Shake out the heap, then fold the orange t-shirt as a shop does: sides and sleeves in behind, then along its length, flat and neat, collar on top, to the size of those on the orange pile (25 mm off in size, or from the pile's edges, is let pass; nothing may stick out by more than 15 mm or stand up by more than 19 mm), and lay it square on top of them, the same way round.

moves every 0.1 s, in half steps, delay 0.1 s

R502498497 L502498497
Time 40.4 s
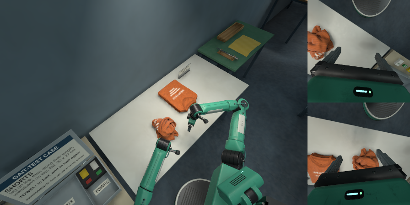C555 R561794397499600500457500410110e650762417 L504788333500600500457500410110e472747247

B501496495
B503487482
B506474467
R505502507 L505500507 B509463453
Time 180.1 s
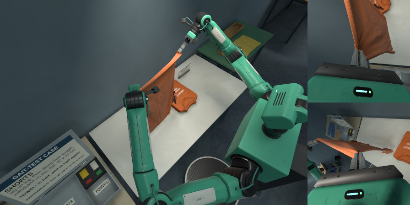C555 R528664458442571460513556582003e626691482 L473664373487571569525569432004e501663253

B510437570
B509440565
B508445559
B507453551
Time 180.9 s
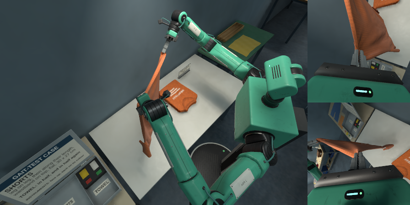C555 R506665457456571445488556582003e592691509 L479664359468572562544569443004e542663253

L502498491
hold
hold
hold
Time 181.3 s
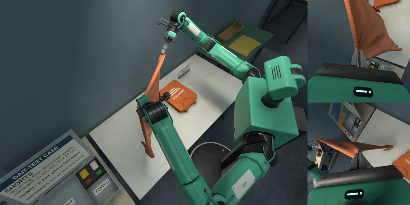C555 R505664456456571445488556582003e592691509 L478664357468571562544569443004e542663253

hold
hold
hold
hold
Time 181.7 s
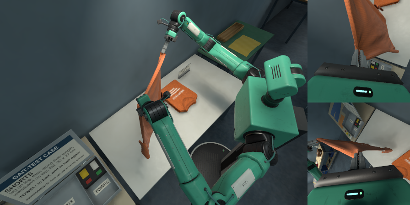C555 R506664457456571445488556582003e592691509 L478664358468571562544569443004e542663253

R502498499 L508498498
R502498506500502500500 L513498503501498498500
R501500512501504502500 L520498507500498494500
R500500516501504502500 L529500509502498491500
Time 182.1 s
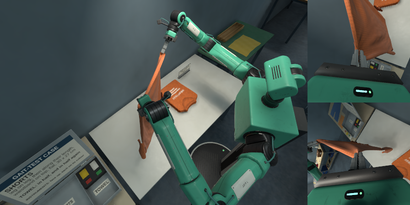C555 R505665458455571446489556582003e593692510 L480665359469572562546569444004e542663253

R499502521501506502500 L539500512501496487500
R496502524501508502500 L545500513502494485500
R495502528501510502500 L550502518502494483500
R496502530501510502500 L555504520503494481500
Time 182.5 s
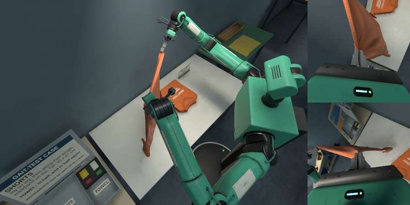C555 R504665463451570448493556583003e595692511 L489665362474574562555564446004e543662253

R494502531503510503500 L561502525503494479500
R492502531503512503500 L563502527504494478500e500488508
R492502531501514504500 L568504529504492476500
R492504531501514504500 L571504533504492476500
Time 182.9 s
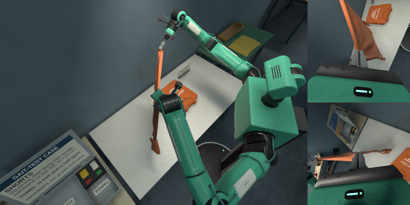C555 R501667470445570454500555584003e597693513 L503666368484576563568555452004e543659254

R491504529501514504500 L574504536504494476500
R489504530501514504500 L574504538503494474500
R489504528501514504500 L575504540503492472500
R490504525501514504500 L576506544505492474500e494486522
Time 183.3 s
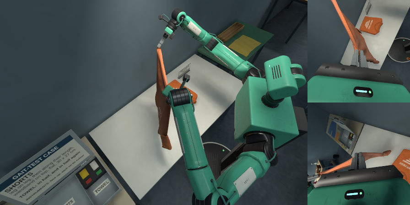C555 R498668477439569460507555583003e599693514 L518668377495577564580541457004e542657258

R491504521501514504500 L574504544505492474500e494484522
R493502519503514503500 L572504545503492474500e491486527
R493502519503514503500 L572504545503492474500e487488530
R492504517501512504500 L569504548506494476500e488490532
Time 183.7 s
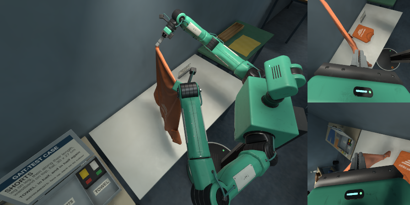C555 R496669482434568468515554583003e601694515 L534669387506575566590525464004e541653263

R493504512501512504500 L564504547506494476500e488488534
R496504509501512504500 L560504546504494476500
R498502509501512504500 L557502545503494479500
R498502509501512504500 L555504543503494481500
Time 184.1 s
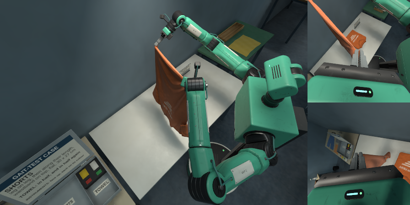C555 R494671485429566474521554582003e602695516 L547670398515571569594510468004e539650270

R500500506501510502500 L550502540504494482500
R499500504501508502500 L545502536504494482500
R499500502501508502500 L539502531504494484500
R500502500501508502500 L534502528505496486500e495492526
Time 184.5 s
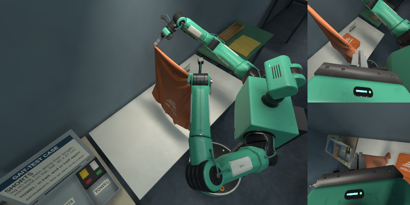C555 R493671487427565479526554580003e603695516 L557671407521567571596498473004e537647277

R501500498502506501500 L528500521503498489500
R501500498502504501500 L525500516501498489500
R501498498501504502500 L519500509
R501498498 L512500505501498498500
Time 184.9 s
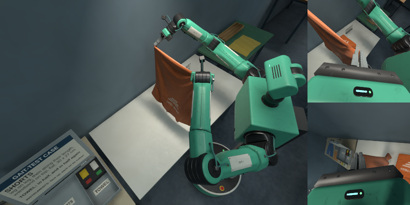C555 R493672487425564483528554579003e604695517 L562672412525565572596492475004e537646281

L506498500
L503498497499500498500
hold
hold
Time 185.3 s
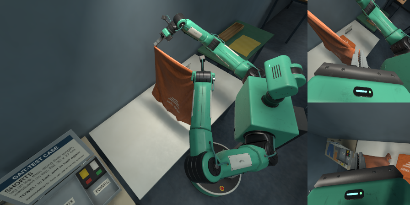C555 R493672487425564483528554579003e604696517 L562672413525564572596491475004e537645282

hold
hold
R503496495 L502498493
R502494493 L504498493
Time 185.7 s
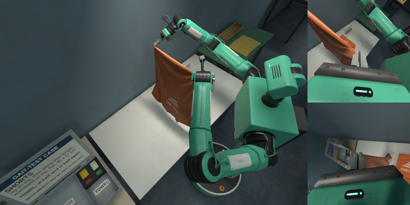C555 R493672487425564483528554579003e604696517 L562672413525564572596491475004e537646282

hold
hold
hold
hold
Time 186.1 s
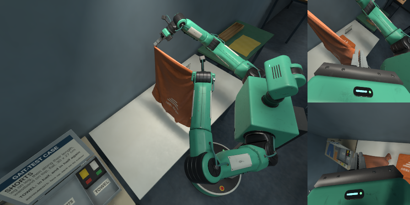C555 R493672487425564483528554579003e604695517 L562672412525564572596491475004e537646281

hold
hold
hold
hold
